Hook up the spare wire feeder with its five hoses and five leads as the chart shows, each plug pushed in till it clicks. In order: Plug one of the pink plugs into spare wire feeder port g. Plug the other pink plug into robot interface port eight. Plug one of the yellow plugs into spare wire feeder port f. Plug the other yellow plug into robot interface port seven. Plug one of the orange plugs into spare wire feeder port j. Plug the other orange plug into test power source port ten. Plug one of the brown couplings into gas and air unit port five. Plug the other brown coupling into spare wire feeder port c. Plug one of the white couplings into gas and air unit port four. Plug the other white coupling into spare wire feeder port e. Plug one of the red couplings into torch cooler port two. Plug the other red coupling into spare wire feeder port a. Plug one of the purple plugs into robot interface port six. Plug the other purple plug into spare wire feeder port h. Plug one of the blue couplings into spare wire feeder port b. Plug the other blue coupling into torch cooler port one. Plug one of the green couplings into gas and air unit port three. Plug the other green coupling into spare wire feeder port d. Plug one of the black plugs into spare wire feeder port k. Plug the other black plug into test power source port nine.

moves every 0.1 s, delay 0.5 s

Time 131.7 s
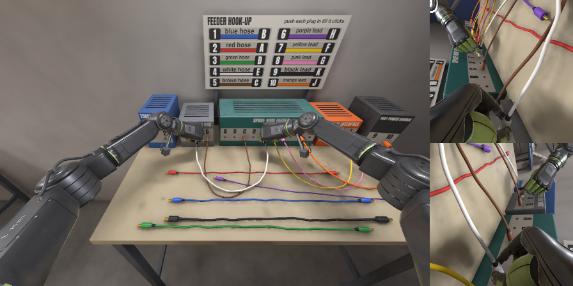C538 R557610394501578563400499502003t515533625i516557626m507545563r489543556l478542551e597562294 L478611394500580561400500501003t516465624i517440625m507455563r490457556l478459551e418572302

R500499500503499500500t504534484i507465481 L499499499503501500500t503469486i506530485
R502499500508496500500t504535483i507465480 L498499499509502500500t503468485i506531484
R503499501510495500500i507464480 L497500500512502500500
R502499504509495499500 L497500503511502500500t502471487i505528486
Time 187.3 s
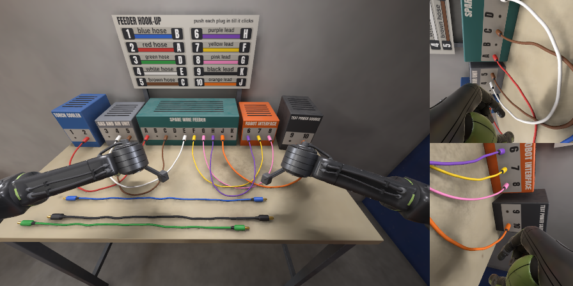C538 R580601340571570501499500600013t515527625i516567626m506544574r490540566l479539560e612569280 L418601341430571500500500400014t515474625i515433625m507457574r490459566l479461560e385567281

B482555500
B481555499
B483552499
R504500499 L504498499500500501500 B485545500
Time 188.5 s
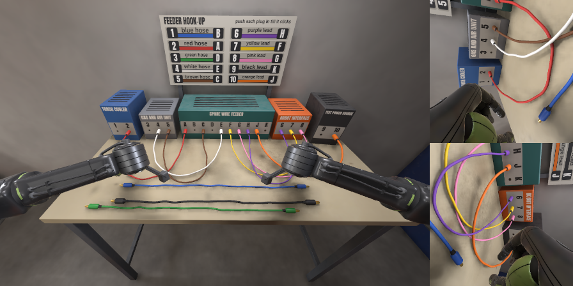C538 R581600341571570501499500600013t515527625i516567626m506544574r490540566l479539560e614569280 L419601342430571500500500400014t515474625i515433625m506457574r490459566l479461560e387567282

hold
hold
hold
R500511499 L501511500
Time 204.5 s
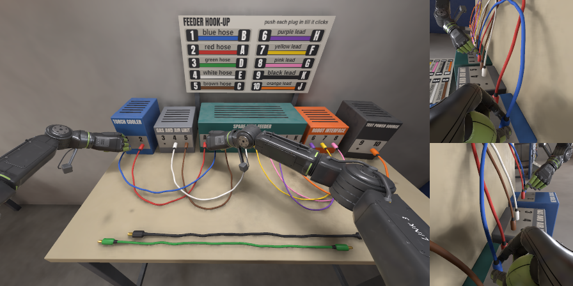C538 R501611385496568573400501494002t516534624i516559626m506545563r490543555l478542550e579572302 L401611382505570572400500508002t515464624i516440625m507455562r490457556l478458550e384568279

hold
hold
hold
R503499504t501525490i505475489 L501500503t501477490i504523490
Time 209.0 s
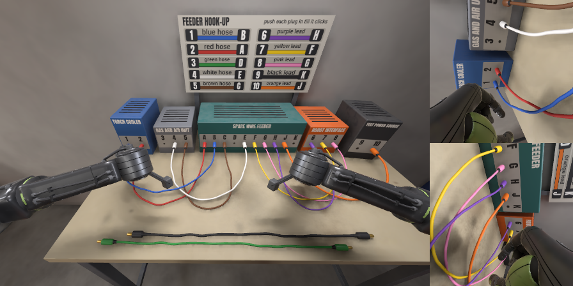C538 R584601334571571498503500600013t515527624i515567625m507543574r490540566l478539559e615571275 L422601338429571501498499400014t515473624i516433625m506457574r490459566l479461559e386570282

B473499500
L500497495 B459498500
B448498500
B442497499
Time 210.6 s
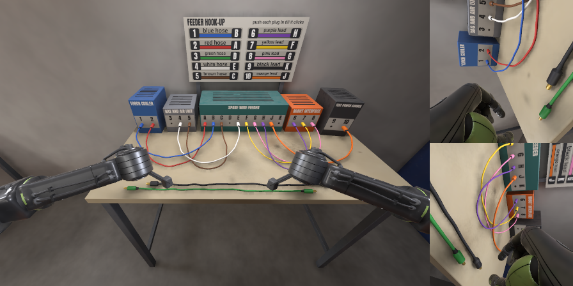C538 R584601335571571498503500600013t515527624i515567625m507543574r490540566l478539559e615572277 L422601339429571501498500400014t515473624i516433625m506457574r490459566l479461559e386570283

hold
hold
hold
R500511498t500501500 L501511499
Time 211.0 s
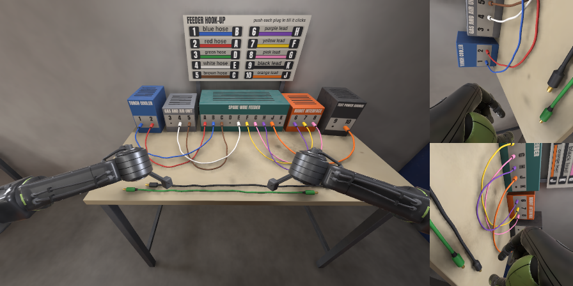C538 R584601334571571498503500600013t515527624i515567625m507543574r490540566l478539559e615571275 L422601338429571501498499400014t515473624i516433625m506457574r490459566l479461559e386570282

R500524498t500508498i501493498m500500499r500500499l501500499 L501524499
R501536499t500502500i500497500m500501500r500500501l501500500 L501537500501500500500
R500540499t500508498i501493498m500500499r500500499 L502542500
R500537499t500498501i500501501m500500501r500500501l500500501 L502539500
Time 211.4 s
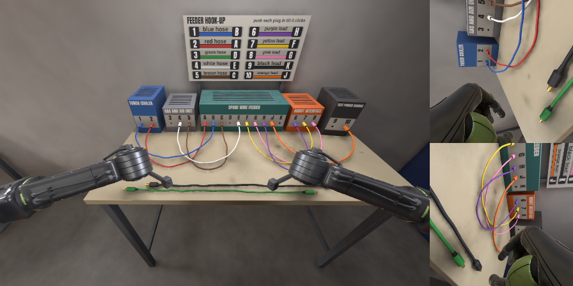C538 R584601334571571498503500600013t515527624i515567625m507543574r490540566l478539559e615571275 L422601338429571501498499400014t515473624i516433625m506457574r490459566l479461559e386570282

R500529498t501507499i501494499m500500499r500500499l500500499 L500530500
R500517498t500496501i500504501m500500501r500500501l500500501 L499518499
R499508499i499503501 L500508499
Rt500495501l500500501
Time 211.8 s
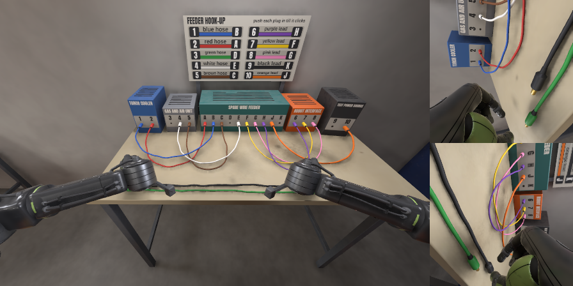C538 R584613334571571498503500600007t515531624i515564624m507544574r490540566l479539559e615575274 L422613338429571501498500400014t515473624i516433625m506457574r490459566l479461559e387574281

R500501499t500496501i499502501
Rt501496501 Lt502494499i501505499m500500499r500500499l500500499
Ri500502501r500500499 Lt502489498i501510498m500500497r500500497l500500497
Rt501504501i500497501 Lt502484496i502515496l501500497
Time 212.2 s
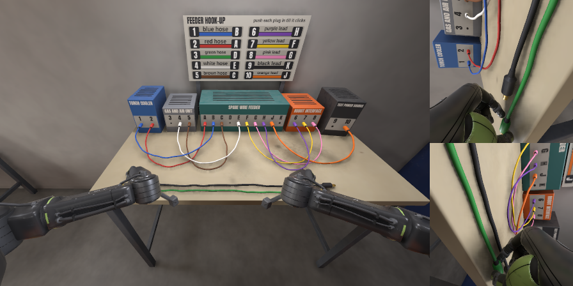C538 R584623334571571498503500600006t515532624i516563625m507543574r490540566l479539559e614581272 L423624338429570501498500400013t514473624i516433625m506457574r490459566l479461559e388580279

R501500499t501505500i500496500 L500500498t503478492i503522492m500500497r500500497
R501499499t502506500i501494500 L500499498t503478491i504523490m500500497r500500497l501499498
Rt501507499i501492499 Lt503478491i504523490m500500497l500500498
Rt501502499i501496499 Li504523490m500500497r500500497l500500498
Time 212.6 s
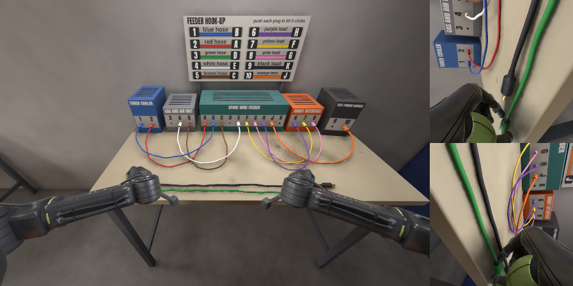C538 R584624334571571498503500600009t514529624i515564625m507543574r490540567l479539560e614581272 L423624339429571502498501400011t514471624i515434625m506457573r490459565l478461559e388580280

Rt501513496i502487495m500500498r500500499l500500498 Lt503481493i501521492m500500497l500500498
R500499499t503523491i504477490m500500497r500500497l501500497 L501503498t505479492i497522490m500500497r500499497l500499498
R500493500t504530487i506472486m500500497 L500497498t507479492m500500497l500499498e499495502
R499486499m500500497r500500497l501501497e502491503 L500486499t507481493i503520492m500499498r500499498l500499498
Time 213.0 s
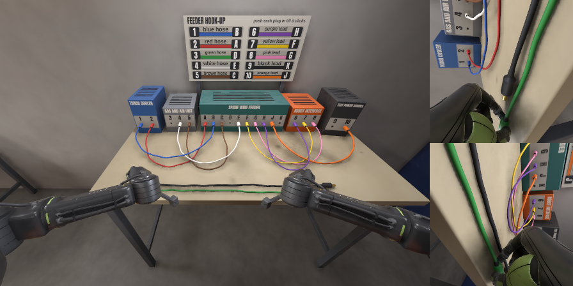C538 R584623334571571498503500600004t514532625i515561626m507543574r490540566l479539560e614581272 L423624338429571502498500400001t515464622i516439624m506457569r490459561l479460555e388580280

R497473499t503522492i504479491m500500497r500500497 L503472498t505488496i502511496m500499498r499499498
R495463498t501513496i502487496m500500497l500500498 L506462498t503492498i501507498l500499499
R493458498m500500497r500500497l500500498 L507457499t501492498m500499499r499499499
R493459499t502514496m500500497l500500498 L507458499r500499499
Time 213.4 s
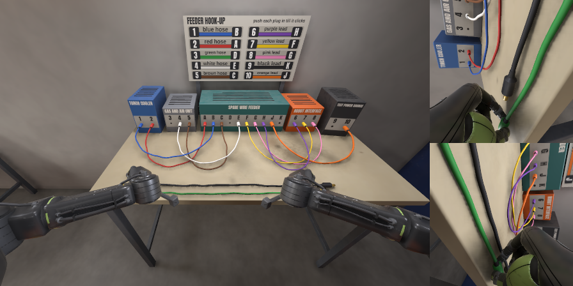C538 R584623334571571498503500600002t515534624i516559625m507543572r490540564l479539558e614581272 L423624338429571502498500400002t513465623i516440624m506457565r490459558l479460553e388580280

R494466500m500500497r500501497l500501498 L506465499t500489497i501510497
R495475499 L504475499
R498486499m500500497r500501498l500501498 L502487499
L501495499
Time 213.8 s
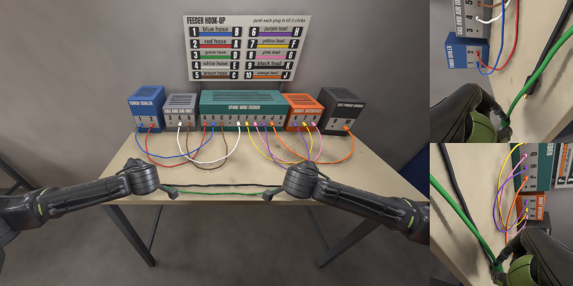C538 R583611334571571498503500600002t514534624i516559626m507544569r490540561l479540555e614577274 L424612338429571502498500400003t517466623i516440624m506456563r490458556l478458551e388576281

R500499499
Rm500501499r500501499l500501499
hold
hold
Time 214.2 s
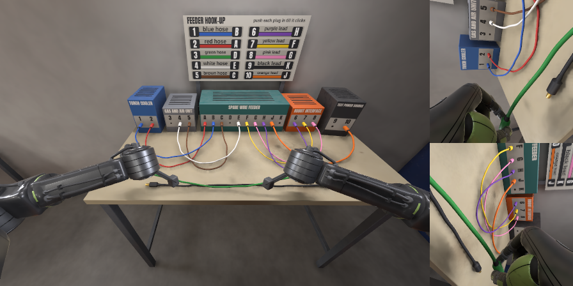C538 R580599334571571498503500600003t514534625i516560626m507544565r490541558l478541553e613572278 L427599338429571502498500400003t516465623i516439625m506455562r490457556l478458551e389571285

Rr499502499
hold
hold
hold
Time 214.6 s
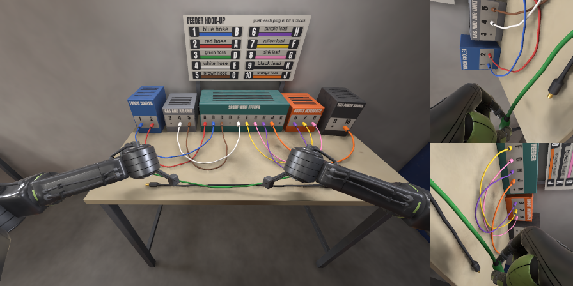C538 R580598334571571498503500600003t514534625i516560626m507544563r490541556l478542551e613572278 L427598338429571502498500400003t516465623i516439625m506455562r490457556l478458551e390571285

hold
hold
hold
hold
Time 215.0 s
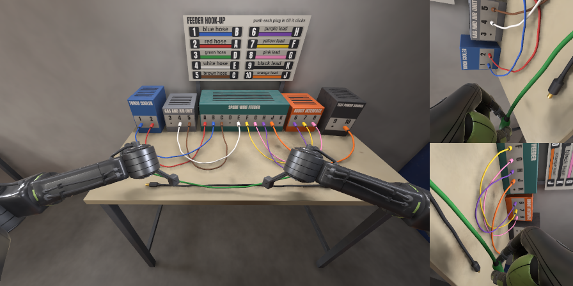C538 R580599334571571498503500600003t514534625i516560626m507545563r490543555l478542551e613572278 L427599338429571502498500400003t516465623i516439625m506455562r490457556l478458551e390571285

Lt500490497i502512496
B503500500
B511498500
B524496500
B537495500
B545494500
B548494500
B546494500
B540494500
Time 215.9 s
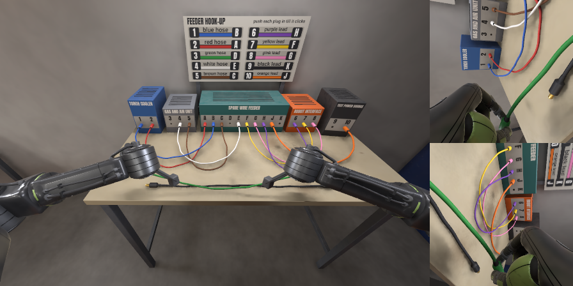C538 R580598334571571498503500600003t514534625i516560626m507545563r490543555l478542551e613572279 L427598339429571502498501400003t515466624i516439625m506455562r490457556l478458551e390571287

B530496500
B517498500
hold
hold
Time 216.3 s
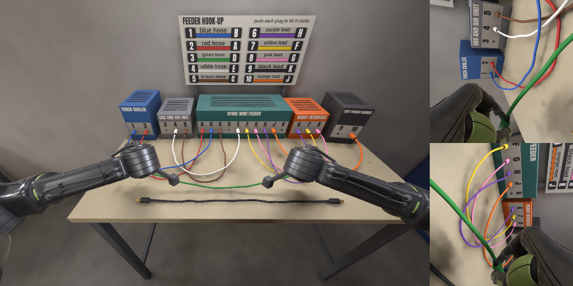C538 R580599334571571498503500600003t514534625i516560626m507545563r490543555l478542551e612572278 L427599338429571502498500400003t515466624i516439625m506455562r490457556l478458551e390571285

L499498497
hold
hold
hold
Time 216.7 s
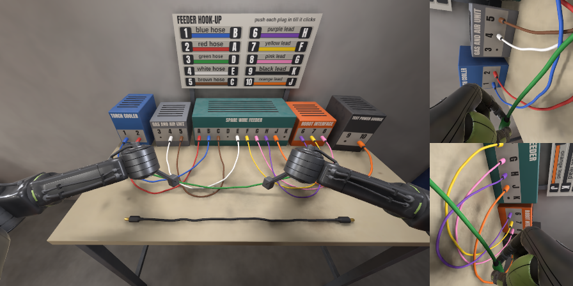C538 R580599333571571498503500600003t514534625i516560626m507545563r490543555l478542551e612572276 L427599337429570501498500400003t515466624i516439625m506455562r490457556l478458551e389570283

hold
hold
hold
hold
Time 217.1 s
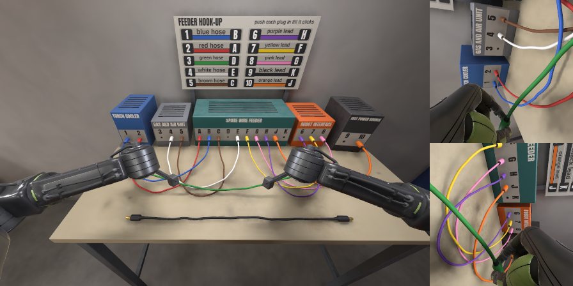C538 R580598334571571498503500600003t514534625i516560626m507545563r490543555l478542551e613572279 L427598338429571502498500400003t515466624i516439625m506455562r490457556l478458551e390571286

hold
hold
hold
hold
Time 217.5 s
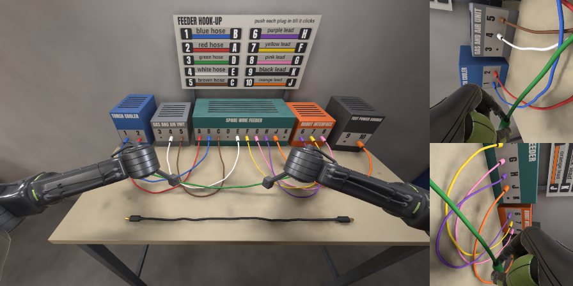C538 R580599334571571498503500600003t514534625i516560626m507545563r490543555l478542551e613572278 L427599338429571502498500400003t515466624i516439625m506455562r490457556l478458551e390571285

hold
hold
hold
R495486503502496500500 L501486502502504500500
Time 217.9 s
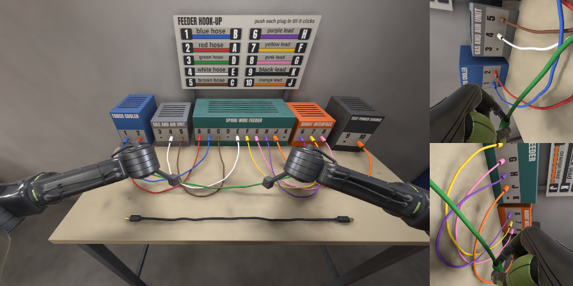C538 R580599334571571498503500600003t514534625i516560626m507545563r490543555l478542551e613572278 L427599338429571502498500400003t515466624i516439625m506455562r490457556l478458551e390571285

R490472507505492499500 L501472506505508501500
R484460511508487499500 L502459509508513501500
R480454513509484499500 L502454510509516501500
R474454514509481498500 L503456511509520502500t501488496i502512496
R467460515508478496500t502515495i503485494 L503462511508522504500t501485495i502515495
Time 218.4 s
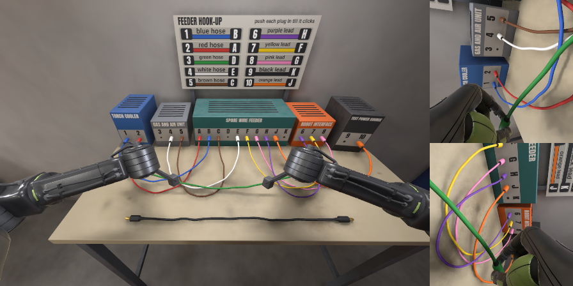C538 R580599334571571498503500600003t514534625i516560626m507545563r490543555l478542551e613572278 L427598338429571502498500400003t515466624i516439625m506455562r490457556l478458551e390571285

R463468514506476495500e494487509 L503470511506522505500t501483494i503518494
R460475513505476495500t502518494i503482493e493489509 L504475511505523505500t502480492i503520492
R458481513505476495500t503521492i503479492e493493509 L505480510505524505500t503477491i504523490
R458485512505475495500t503524490i504477490 L505483509505524505500t504475489i504525488e485491476
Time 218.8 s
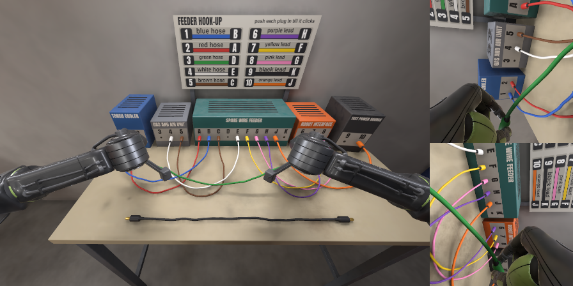C538 R574584339570569517485490598003t514534625i516560626m507545563r490543555l478542551e612567280 L428583343430569521481510402003t515466624i516439625m506455562r490457556l478458551e386565283

R458486511504475494500t504526489i505474488 L504486510504523505500e486493477
R458486512504476494500t504528488i506472487 L504488511503523505500
R458489514503476494500 L504493513502524505500
R460491515503475494500 L503496515501524505500
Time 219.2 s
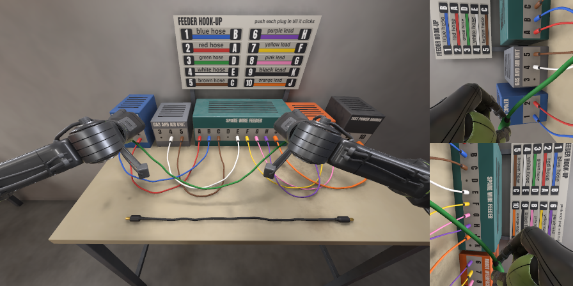C538 R558570347564562546453484587003t514534624i516559625m507545563r490543555l478542551e609562285 L430570349438561549449516415003t514465623i516440625m506455562r490457556l478458551e379560276

R463500520500475495500 L503503519499524505500
R468512525497476496500 L503511523497523504500
R478526529494480497500 L502524527494519503500
R487537531491484498500 L502535530491515502500
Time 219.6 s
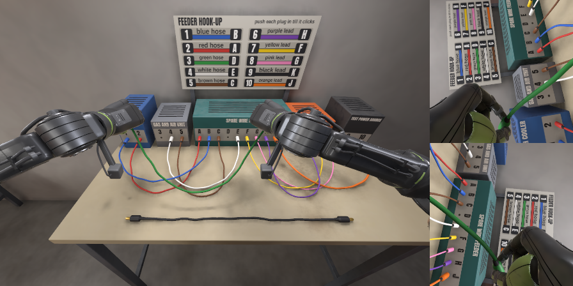C538 R539563354547553570424485563002t514535624i516559626m507545563r490543555l478542551e605559289 L433564355454553571423515439002t514464623i517440625m506455562r490457556l478458551e374557266

R493543531489487499500 L502540530489513502500
R496545531488489499500 L502541529489511502500t506476490
R498546530488489499500 L501540527490510502500
R497544528489490499500 L501539526490509502500t505479491i502522490
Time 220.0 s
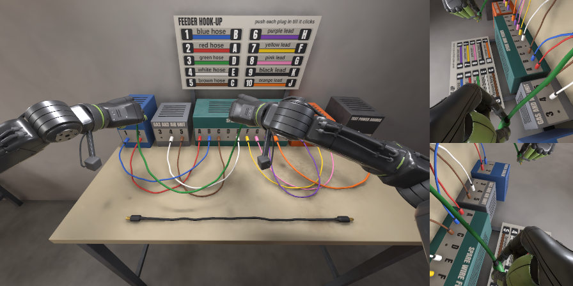C538 R522563363524551583406491532002t514535624i516559626m507545563r490543555l478542551e601559292 L435565363478552582405509469002t513464623i517440625m506455562r490457556l478458551e372556264

R497535523491492499500 L501531522491508501500t504487496i501514495
R498525516493494499500 L502523515494506501500t503491497i498510496
R500512507 L501511507497503501500t504491497
R501503500499499500500t503521492i504478491 L501502500
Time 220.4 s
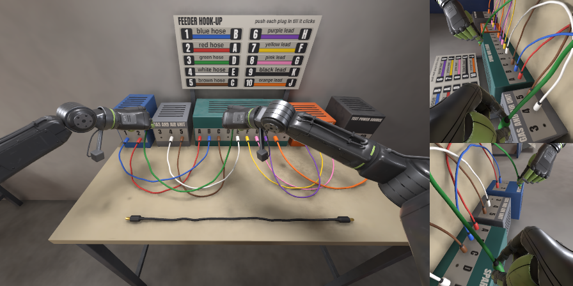C538 R517580376509562578401497514002t514535624i516559626m507545563r490543555l478542551e596561295 L435582376491563577401503486002t514464623i517440625m506455562r490457556l478458551e378559273

Rt502513496i502486495m500501499 Lt502490497
hold
hold
Lt500489497
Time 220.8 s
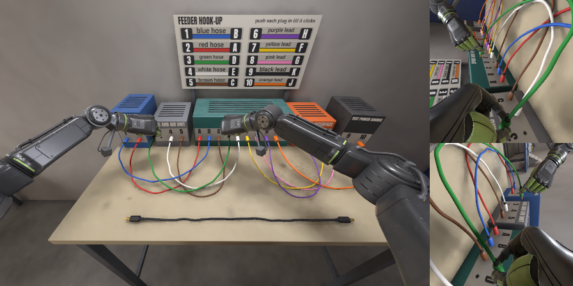C538 R515596386501572569400500502002t514535624i516559626m507545563r490543555l478542551e587565299 L436596385499573569400501498003t515465624i517440625m506455562r490457556l478458551e388565283

R501500500 L502499500
R502499499
L502498499
hold
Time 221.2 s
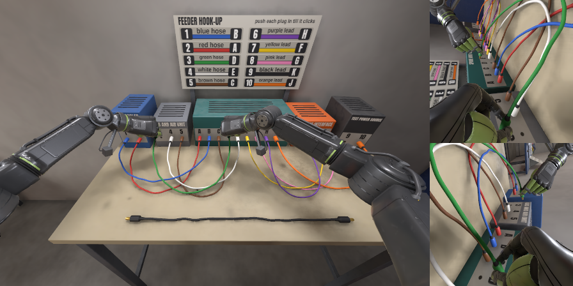C538 R515597387500573568400500501003t514534624i516559626m507546562r490543555l478542551e587565300 L436597386499573568400500498004t517466624i516440625m506455562r490457556l478458551e388565285

hold
hold
Lt499489497
hold
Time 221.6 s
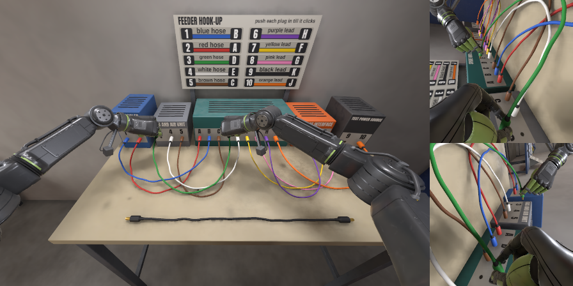C538 R515597387500573568400500501004t514534624i516559626m507546562r490543555l478542551e586565299 L436597386499573568400500498004t517466624i516440625m506455562r490457556l478458551e389565285

R501505500499500500500 L500505500499501500500
R501516501497501500500 L499515501497502500500e507504506
R501523502497501500500 L498523503496503500500e510506508
R502523504497501500500 L498523505496502500500
R502519506 L499519506497502500500
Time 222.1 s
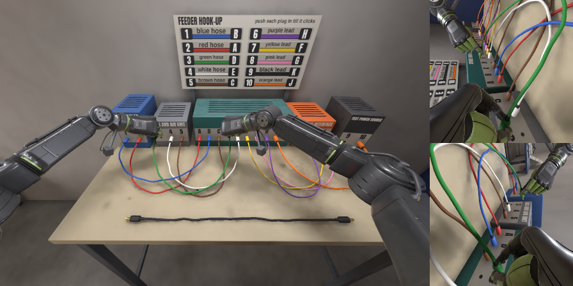C538 R515597387500573568400500501004t514534624i516559626m507546562r490543555l478542551e587565299 L436597386499573568400500498004t516466624i516440625m506455562r490457556l478458551e389565285

R501513507 L500514508
R501508505 L501509506
R501503502
L500499499
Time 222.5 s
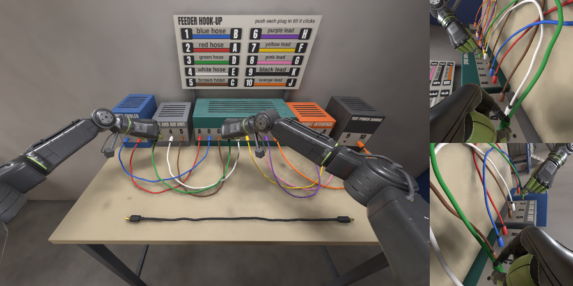C538 R516603388501575566400500502004t514534624i516559626m507546562r490543555l478542551e585568300 L435603387501576566400500501004t515466624i516440625m506455562r490457556l478458551e391566287

hold
hold
R501499499499500500500
hold
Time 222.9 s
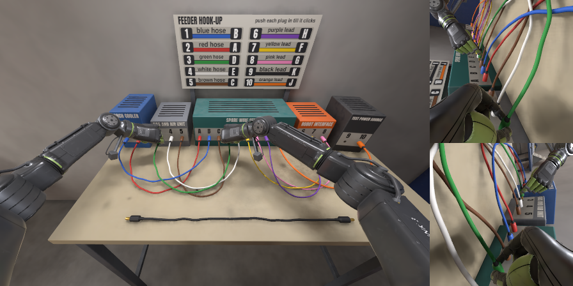C538 R516610391501576565400500502004t514534624i516559626m507546562r490543555l478542551e581571300 L435610390502577563400500503004t515466624i516440625m506455562r490457556l478458551e396569290

hold
hold
hold
hold
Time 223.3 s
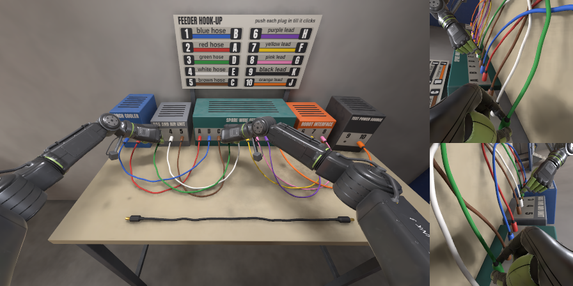C538 R516610391501576565400500502004t514534624i516559626m507546562r490543555l478542551e581571300 L435611391502577564400500502004t515466624i516440625m506455562r490457556l478458551e396569290

R500498500502501500500 L502497500501498500500
R500498502 L502497502501497500500
R500498503 L501498503
R501498504501500500500 L501499504500499500500
R501499504 L501499505
R500499504 L501498504
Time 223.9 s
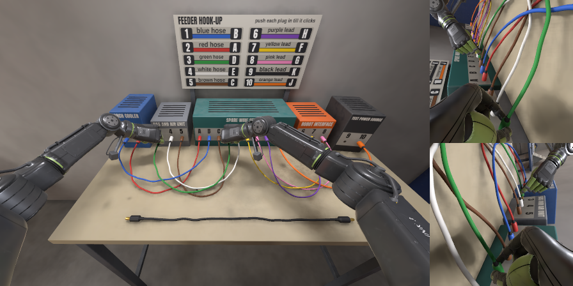C538 R516610391501577564400500502004t514534624i516559626m507546562r490543555l478542551e581571301 L435611391502577563400500502004t515466624i516440625m506455562r490457556l478458551e396569290

L501498502
Rt502516495m499499501 Lt499487495i502512496
Rt501519493i503482493 Lt499484494i502514495
Rt502521492i504480492 Lt500482493i503517494
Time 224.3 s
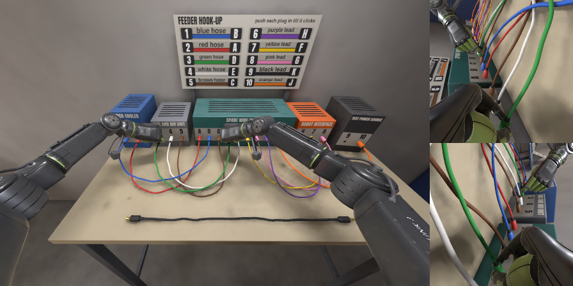C538 R516610393502576566400500503004t514534624i516559626m507546562r490543555l478542551e580571301 L435610392500577564400501499004t515466624i516440625m506455562r490457556l478458551e397569291

R502499500t502527488i505474488 L501498500501500500500t501477490i504523490
R503499500504498500500t503532485i506469484 L500499500505501500500t502471486i506528486
R504499500507495500500t503533484i505466482 L499499499508503501500t502470485i504530484
R505499503507495500500 L500500501508504501500t502471486i501531484
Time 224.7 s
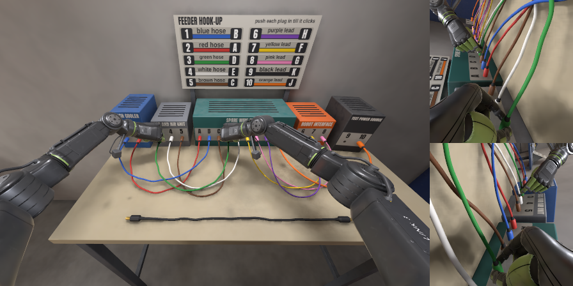C538 R516610395502575566400500503003t515534625i516559626m507545562r490543555l478542551e578571302 L435610394500577564400500499003t516466624i516440625m506455562r490457556l478458551e398569292

R504500506506496500500 L500499505507503500500
R502500507504497500500 L501499508505501500500
R502498509 L501498509
R503498511 L501497511501500500500
